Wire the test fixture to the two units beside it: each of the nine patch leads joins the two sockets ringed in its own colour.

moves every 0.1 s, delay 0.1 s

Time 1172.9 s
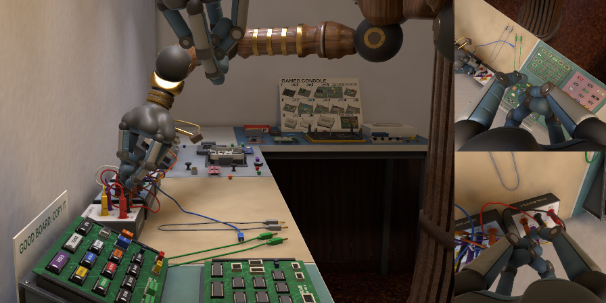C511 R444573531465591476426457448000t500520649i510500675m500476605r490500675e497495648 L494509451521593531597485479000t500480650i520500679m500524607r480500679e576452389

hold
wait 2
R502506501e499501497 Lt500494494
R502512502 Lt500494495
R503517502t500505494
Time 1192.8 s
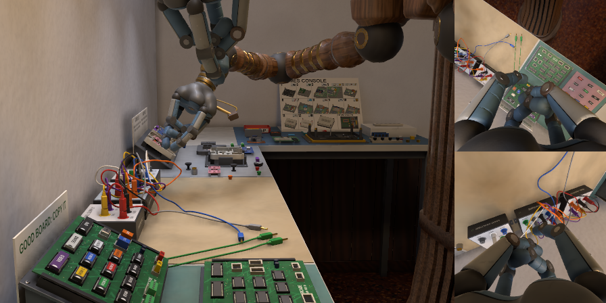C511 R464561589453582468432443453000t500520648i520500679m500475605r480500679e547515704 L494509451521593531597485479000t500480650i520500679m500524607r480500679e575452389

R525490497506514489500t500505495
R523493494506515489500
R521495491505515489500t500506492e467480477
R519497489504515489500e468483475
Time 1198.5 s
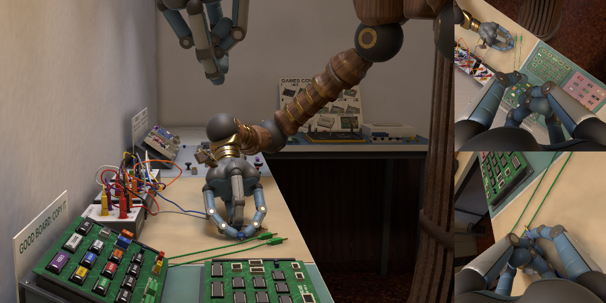C511 R505596513512567427488574566000t500521647i513500676m500476606r486501676e535567660 L494509451521593531597485479000t500480649i520500679m500525607r480500679e575452389

Rt500505495
Lt500494494
Rt500505496 Lt500494491
hold
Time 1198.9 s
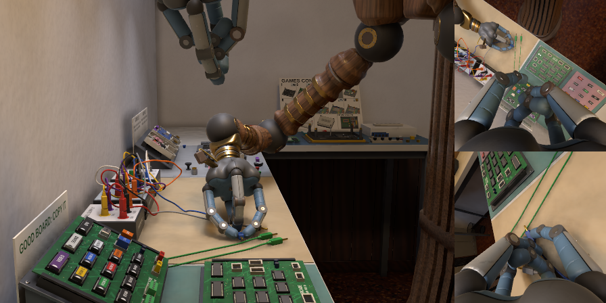C511 R505596513512567427488574566000t500520649i513500676m500475605r486501676e535567660 L494509451521593531597485479000t500480650i520500679m500524607r480500679e575452389

hold
R501490503500499500500
R502480506500498500500
R504474513501493500500e486481507 Lt500494494
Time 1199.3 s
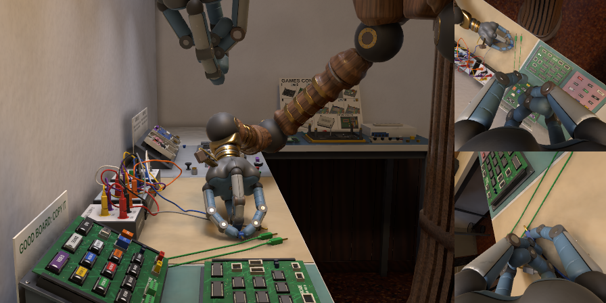C511 R505593514513567427487574566000t500520650i513500676m500476606r486501676e534565661 L494509451521593531597485479000t500480648i520500679m500524607r480500679e575452389

R507472521502487500500e482474510 Lt500494495
R508475528502484500500e486475512 Lt500494495
R509482532502482500500e490478512
R510487534502481500500
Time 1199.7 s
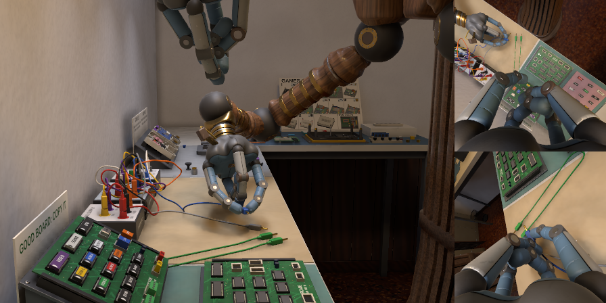C511 R507584522524569432477572565000t500520650i513500676m500476606r486501676e529557665 L494509451521593531597485479000t500480650i520500679m500524607r480500679e575452389

R510490536501480500500 Lt500494491
R510493538501480500500
R510496539501481500500
R509499540500481500500
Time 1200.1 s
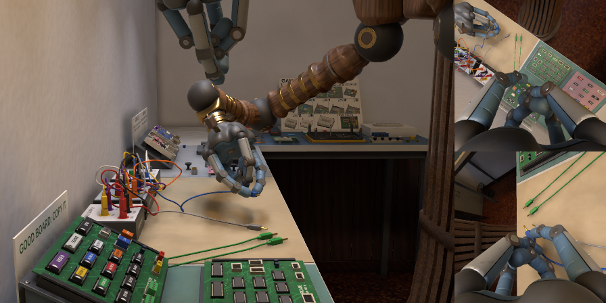C511 R513579540543571444456571556000t500520650i513500676m500476606r486501676e528550672 L494509451521593531597485479000t500480648i520500679m500524607r480500679e576452389

R509501541500480499500e500489510
R508502542501480499500e498487509 Lt500494494
R506505543501481499500e499489508 Lt500494495
R504508544500481499500
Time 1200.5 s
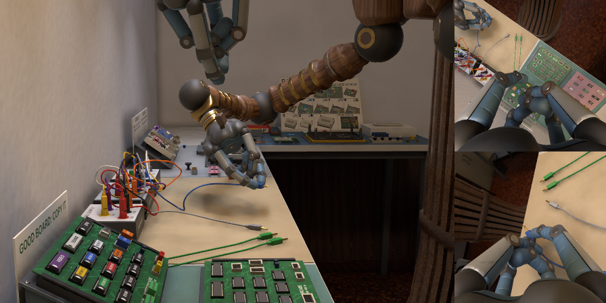C511 R517580558557571458442571541000t500520650i513500676m500476606r486501676e530545677 L494509451521593531597485479000t500480649i520500679m500525607r480500679e576452389

R501511546500480498500e499489507 Lt500494494
R498514546500481498500e492472510
R497517545500482498500e486458512 Lt500494491
R496520541501485498500e488466508
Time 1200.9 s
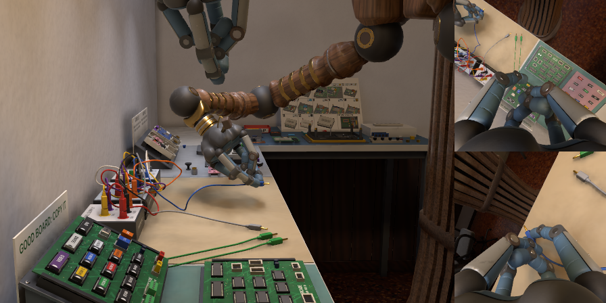C511 R517585578568569475435573523000t500520650i513500676m500475605r486501676e528535682 L494509451521593531597485479000t500480650i520500679m500524607r480500679e576452389

R496522533501489499500e490475503
R497521520e494487500
R499518509e497499497
R501510503 Lt500494494
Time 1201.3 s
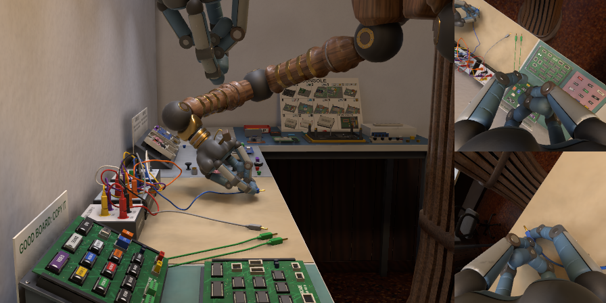C511 R515594590572567484434574514000t500520650i513500676m500476606r486501676e527529684 L494509451521593531597485479000t500480648i520500679m500524607r480500679e576452389

R501503501 Lt500494495
Lt500494495
hold
Ri509500500r492500500 Lt500494494
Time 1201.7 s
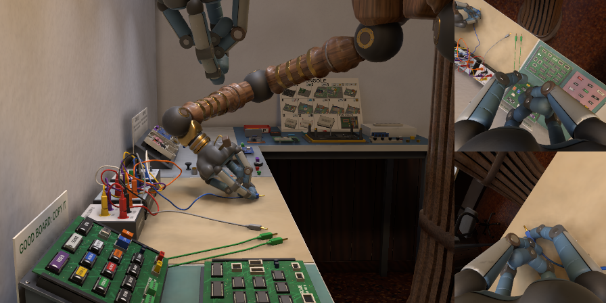C511 R515596591572568484434574515000t500520650i513500676m500476606r486501676e527529684 L494509451521593531597485479000t500480650i520500679m500524607r480500679e576452389

Rr490500501 Lt500494491
Ri510500500r490500500
Ri510500501r490500501
Rt500506491i502500502r498499501
